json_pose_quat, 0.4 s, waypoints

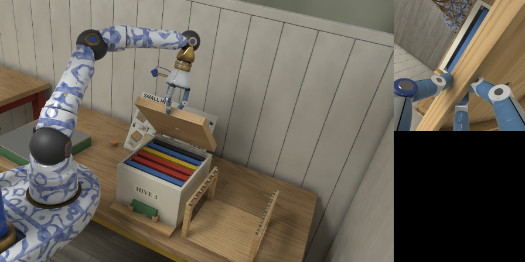R 465 -129 1156, -34 -5 -94, 93 13 -35, 7, tips 0 -17 145, 5 7 147, -6 7 147. Base. Camera -468 -742 1714, 77 41 -49, 53 -84 14
{"arm": {"position": [0.465, -0.129, 1.156], "rotation": [0.115, -0.647, -0.742, 0.133], "gripper": 0.007, "thumb": [0.000, -0.017, 0.145], "index": [0.005, 0.007, 0.147], "middle": [-0.006, 0.007, 0.147]}, "base": [0.000, 0.000, 0.000]}

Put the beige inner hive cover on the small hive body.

{"arm": {"position": [0.398, -0.134, 1.049], "rotation": [-0.027, -0.657, -0.752, -0.032], "gripper": 0.008, "thumb": [0.000, -0.001, 0.137], "index": [-0.015, -0.009, 0.130], "middle": [0.015, -0.009, 0.130]}}
